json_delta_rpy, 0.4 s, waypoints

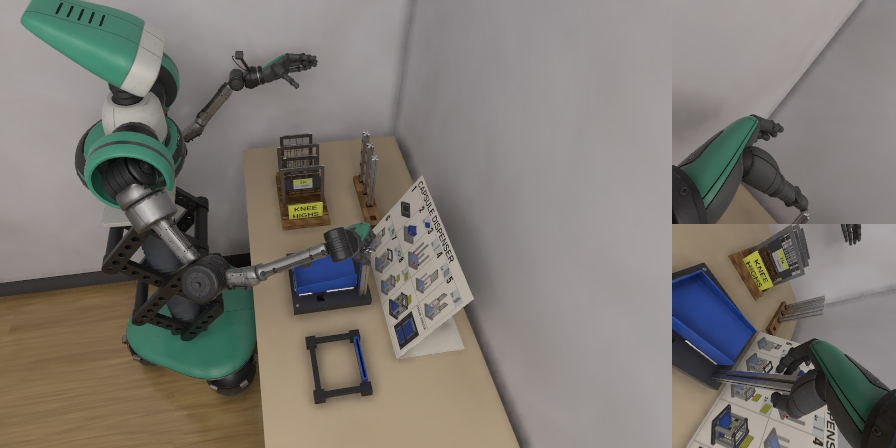R 572 -369 207, 52 -5 -85, 7 100 -2, 28, tips 14 24 124, 24 67 126, 7 68 126, -10 41 57, -22 41 52. L 499 252 374, 80 -59 -5, -58 -76 -29, 96, tips 15 12 123, 21 -106 124, 4 -106 125, -13 -107 122, -28 -104 102. Base. Camera 332 -1114 1209, 14 65 -75, 98 -18 3

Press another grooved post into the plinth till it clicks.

{"right": {"position": {"x": -0.4, "y": -0.1, "z": 37.3}, "grip": 0.32, "thumb": {"thumb_x": 1.0, "thumb_y": 0.0, "thumb_z": 0.0}, "index": {"index_x": -1.0, "index_y": 2.0, "index_z": 0.0}, "middle": {"middle_x": 0.0, "middle_y": 1.5, "middle_z": 0.0}, "ring": {"ring_x": 0.0, "ring_y": -0.8, "ring_z": 7.5}, "little": {"little_x": 0.2, "little_y": -0.5, "little_z": 4.6}}, "left": {"position": {"x": -0.2, "y": 0.1, "z": 0.0}}}
